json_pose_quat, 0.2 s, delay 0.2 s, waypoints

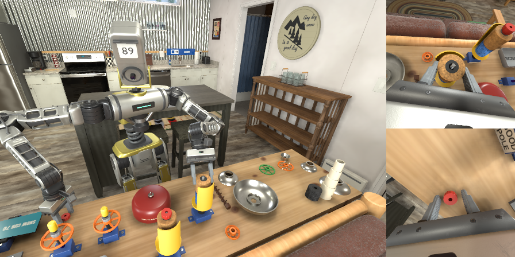R 222 -434 15, 0 0 -100, 72 -69 0, 50. L 547 25 196, 62 -35 -71, -49 -87 0, 55. Base. Camera 933 -339 685, -70 56 -45, 62 79 2
{"right": {"position": [0.222, -0.434, 0.015], "rotation": [0.000, 0.920, 0.392, 0.001], "gripper": 0.050}, "left": {"position": [0.547, 0.025, 0.196], "rotation": [0.098, 0.894, -0.233, 0.371], "gripper": 0.055}, "base": [0.000, 0.000, 0.000]}

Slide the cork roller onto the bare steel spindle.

{"right": {"rotation": [0.001, 0.921, 0.389, 0.001], "gripper": 0.010}, "left": {"position": [0.547, 0.025, 0.192], "rotation": [0.101, 0.891, -0.239, 0.372], "gripper": 0.076}, "base": [-0.001, 0.000, 0.000]}
